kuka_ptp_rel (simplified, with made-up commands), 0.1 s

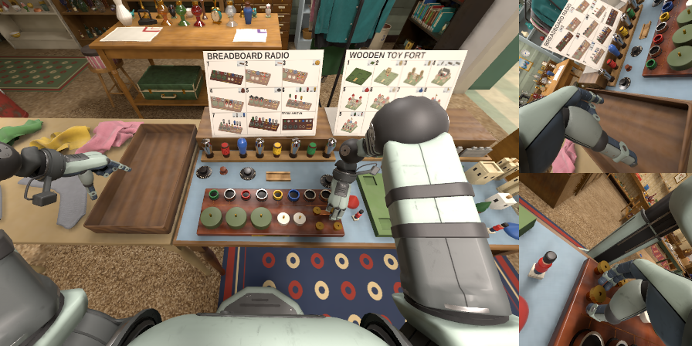R joints 115 -3 -24 86 -54 -60 -136, 413 -237 811, 0 0 -100, -96 30 0, 33, tips 12 17 104, 20 62 105, 5 62 105, -9 34 55. L joints 150 11 -59 116 -62 -18 -54, 403 386 975, 0 0 -100, -86 50 0, 61, tips 12 11 103, 13 -89 104, 5 -36 62, -9 -34 55. Torso joints 670. Base. Camera 126 2 1397, 59 1 -80, 2 -100 0

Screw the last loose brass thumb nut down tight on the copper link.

R: PTP_REL {A1 0.01, A2 0.03, A3 0.04, A4 -0.01, A5 0.07, A6 -0.03, A7 -0.04}
R: GRIP(32.8)
L: GRIP(61.3)
